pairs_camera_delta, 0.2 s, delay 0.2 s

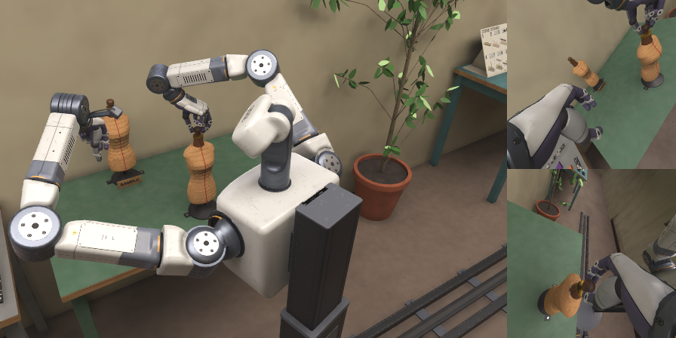R -189 -138 1446, -1 80 60, 99 -9 14, 21, tips 14 28 125, 24 63 126, 6 64 125, -10 43 56, -22 42 51. L -438 -51 1225, -1 81 59, 10 59 -80, 41, tips 15 -19 124, 24 -75 126, 7 -75 125, -10 -41 66, -21 -39 60. Base. Camera 1889, 1 -81 -59

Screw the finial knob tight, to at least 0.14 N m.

R: position x=-1 y=+0 z=+0 rotation rx=-0.4 ry=-29.7 rz=-21.7 grip=+11 thumb thumb_x=+0 thumb_y=-5 thumb_z=+0 index index_x=-1 index_y=+5 index_z=+0 middle middle_x=+0 middle_y=+5 middle_z=+0 ring ring_x=+0 ring_y=+0 ring_z=+0 little little_x=+1 little_y=-1 little_z=+1 | L: position x=+1 y=+0 z=+0 thumb thumb_x=+0 thumb_y=+0 thumb_z=+0 index index_x=+0 index_y=+0 index_z=+0 ring ring_x=+0 ring_y=+0 ring_z=+0 little little_x=+0 little_y=+0 little_z=+0
